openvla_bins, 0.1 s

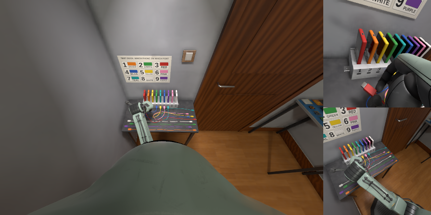R -144 29 913, -23 47 85, 62 -61 50, 2, tips 22 41 129, 24 69 130, 8 54 76, -14 52 68. Base. Camera 1644, 0 -58 -82

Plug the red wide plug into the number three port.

131 128 129 128 135 139 0 128 128 128 128 128 128 128 128 128 128 128 128 128 128 128
